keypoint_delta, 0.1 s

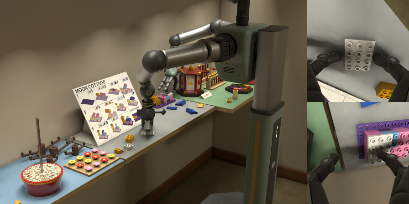R 116 750 2501, -6 99 -8, -59 -10 -80, 71, tips 0 -46 145, 23 103 129, 0 43 147, -23 100 131. L -27 818 1917, 0 100 1, 2 1 -100, 52, tips 0 36 132, 23 -101 131, 0 -34 134, -23 -98 133. Base. Camera 1603, 0 32 95, 100 0 0

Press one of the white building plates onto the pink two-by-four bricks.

R500497500502500504497499497t500500500i500499501m500501500r500502498 L500501500500500495500500504t500500501i500498498m500499500r500495495 B500500500
